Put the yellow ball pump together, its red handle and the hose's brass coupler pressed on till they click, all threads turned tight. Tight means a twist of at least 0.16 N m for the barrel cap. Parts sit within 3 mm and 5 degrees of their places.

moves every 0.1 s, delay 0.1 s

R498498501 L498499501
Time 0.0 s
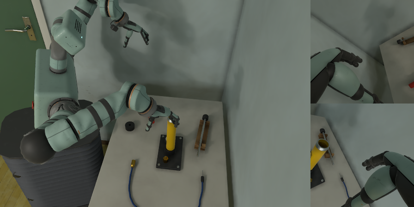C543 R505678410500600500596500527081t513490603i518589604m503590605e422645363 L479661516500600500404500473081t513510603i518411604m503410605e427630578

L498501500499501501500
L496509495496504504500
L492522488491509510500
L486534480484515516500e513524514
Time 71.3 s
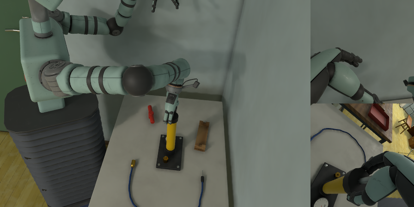C543 R517703444509599515447517417042t512512604i517567605m503566605e486624405 L511624525515559420402517494081t513510603i518411604m503410605e449668569

R497499501500555500500
R497499501500555500500
R497498501500554500500
R497498501500554499500
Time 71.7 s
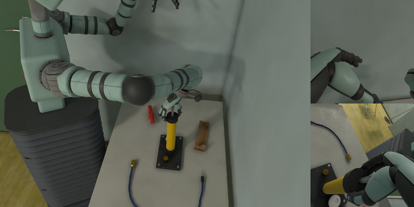C543 R517703445517599502403517483042t512512604i517567605m503566605e486630402 L511624525515559420402517494081t513510603i518411604m503410605e449668569

R497499501500555499500e489507479
R498498501501555500500t504520497
R498498502501555500500
R498498501500555500500
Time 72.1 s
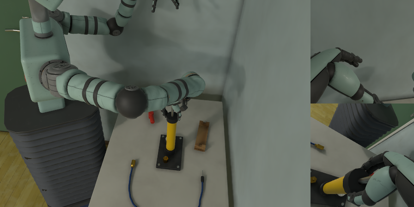C543 R517703445515598490416517552042t511511604i517567605m503566605e481633393 L511624524515559420402517494081t513510603i518411604m503410605e449668569

R499498501500555500500
R499498501500555499500
R499498501501553499500t508521496
R501498501501544499500e487492490
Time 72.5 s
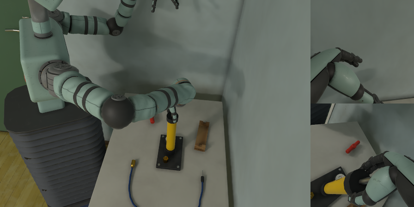C543 R517703445501598482492518598042t509512604i518566605m504567605e473633383 L510623524515559420402518494081t513510603i518411604m503410605e449668569

R503498501501532499500
R502499501501518499500t510519497m500491499
hold
Rt512520497m500494499
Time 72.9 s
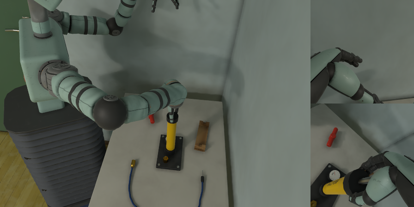C543 R517703445495599484529517594041t508513604i519566605m504566605e468630379 L511624524515559420402517494081t513510603i518411604m503410605e449668569

hold
Rt510515498i498492499m499495499
Rt503505500i499497500m500498500
R498498500500500500500t500499500i500501500m500501500
Rt500499500i500501500
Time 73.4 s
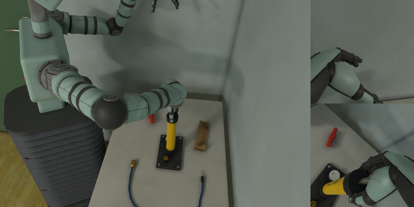C543 R517703445495599484530517594042t507512604i519566605m503567605e468630379 L511624524515559421402518494081t513510603i518411604m503410605e449668569

R498497500500499500500t501498500i500502500m500502500
R498492501500493500500t501498500i500502500m500502500
R498485501500486500500t502494500i500506500m500506500
R498476501500476500500t503491500i499508500m500508500
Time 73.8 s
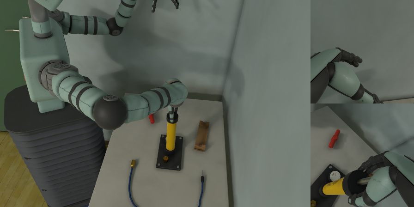C543 R517701445496599484522517596047t508509604i519569605m504569605e468630379 L511623524515559421402518494081t513510603i518411604m503410605e449668569

R498469501500467500500t504493500
R498465501500463500500
R498464501500461500500t502499500
R497465504500461500500
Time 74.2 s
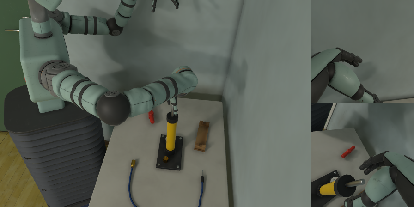C543 R517689445503599484480516597062t511502604i518576605m504576605e470628382 L511623524515559421402518494081t513510603i518411604m503410605e449668569

R495469509500464500500t501504500i500497500m500497500
R490477521500471501500t501506500i500494500m500495500
R484487533500478501500t501506500m500495500e518493526
R480496544501482501500t500506500i500494500m500495500
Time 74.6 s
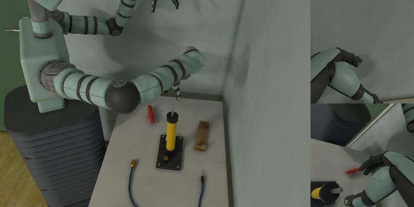C543 R515676452510599489430515570054t512506604i518572605m504573605e476625390 L511624524515559421402518494081t513510603i518411604m503410605e449668569

R478503551501483502500t500501500i500499500m500498500
R479515550501483503500t500506500i499496500m500498500
R481527545502483503500t500502500i500499500m500498500
R484539536502484503500t500505500i500496500
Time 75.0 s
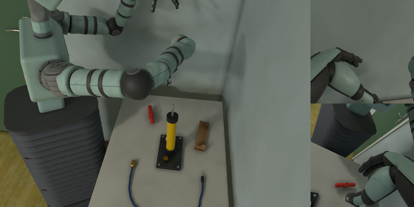C543 R506681473509599493414512549046t513511604i518568605m504570605e485626403 L511624525515559421402518494081t513510603i518411604m503410605e449668569

R487548527501484502500t500499500i500500501m500498500
R490552521501485502500t500499500i500501500
R491553520502485503500i500501500
R491553520501485502500
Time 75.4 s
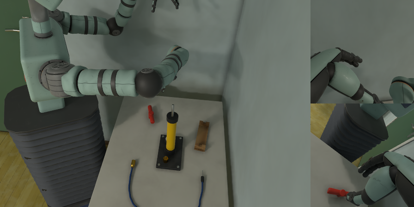C543 R501703485506600496404507527044t513511604i518567606m504568605e493636418 L511624525515559421402518494081t513510603i518411604m503410605e449668569

R491553520501485502500
R490553520501485502500
R490552519501485502500
R492545516501487501500
